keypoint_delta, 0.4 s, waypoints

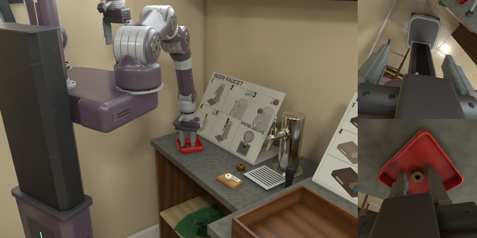R 24 655 1269, 0 100 0, 94 0 -33, 36. L -230 213 1259, 0 100 0, 83 0 -55, 94. Base. Camera 674, -1 39 92, 100 2 0

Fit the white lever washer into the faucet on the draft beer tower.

R500467499497501501505501496 L500500500
